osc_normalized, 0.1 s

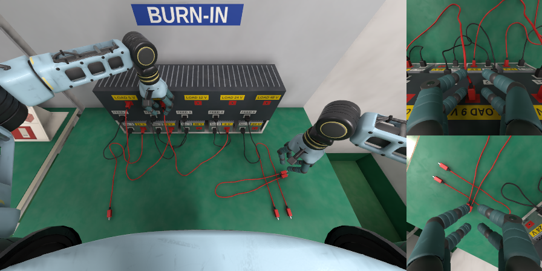R 336 -294 166, 0 0 -100, 80 61 -1, 11, tips 19 -14 131, 19 13 130, -19 13 130, -19 -13 130. L 526 158 222, 4 -1 -100, 2 100 -1, 23, tips 18 20 131, 19 -19 130, -19 -20 131, -19 20 131. Base. Head 0 57. Camera 124 0 651, 55 0 -84, 0 -100 0

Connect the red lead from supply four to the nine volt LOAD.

[-0.041, 0.035, -0.136, -0.010, 0.004, -0.084, 0.75, 0.000, 0.000, 0.000, 0.000, 0.000, 0.000, 0.000, 0.000, 0.000, 0.000, 0.000, 0.000, -0.005, 0.001, 0.011, 0.000, 0.000, 0.000, 0.36, 0.000, 0.011, 0.002, 0.000, -0.023, 0.001, 0.000, -0.016, 0.001, 0.000, 0.016, 0.001, 0.000, 0.000, 0.000, 0.000, 0.000]
